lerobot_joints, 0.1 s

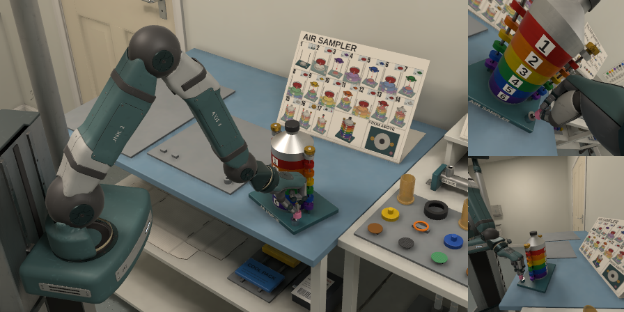R joints -39 31 129 -26 0, 447 337 72, 13 11 -99, 76 62 17, 0, tips 9 40 122, 16 55 124, 7 45 62. Torso joints 670. Base. Camera 658 -908 1085, -23 80 -56, 97 24 -6
{"j1.pos": -39.3, "j2.pos": 30.7, "j3.pos": 128.6, "j4.pos": -26.2, "j5.pos": 0.0, "grip.pos": 0, "thumb_x.pos": 9.0, "thumb_y.pos": 40.3, "thumb_z.pos": 122.3, "index_x.pos": 16.3, "index_y.pos": 55.5, "index_z.pos": 124.3, "middle_x.pos": 6.7, "middle_y.pos": 45.2, "middle_z.pos": 62.3, "t1.pos": 669.9, "forward.pos": 0.0, "left.pos": 0.0, "turn_left.pos": 0.0}

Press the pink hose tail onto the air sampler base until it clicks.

{"j1.pos": -39.1, "j2.pos": 30.8, "j3.pos": 128.8, "j4.pos": -26.4, "j5.pos": -0.2, "grip.pos": 0, "thumb_x.pos": 14.0, "thumb_y.pos": 56.2, "thumb_z.pos": 116.3, "index_x.pos": 19.4, "index_y.pos": 38.1, "index_z.pos": 116.7, "middle_x.pos": 6.7, "middle_y.pos": 45.2, "middle_z.pos": 62.2, "t1.pos": 669.9, "forward.pos": 0.0, "left.pos": 0.0, "turn_left.pos": 0.0}
